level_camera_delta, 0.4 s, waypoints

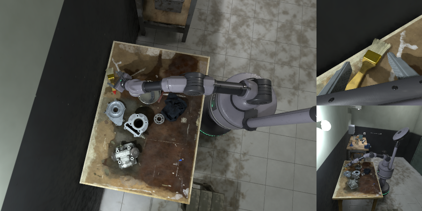R -290 1115 366, -64 65 42, 54 0 84, 81. Camera 1164, 0 99 17, 100 0 0

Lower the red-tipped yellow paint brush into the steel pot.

R489528510500500501500
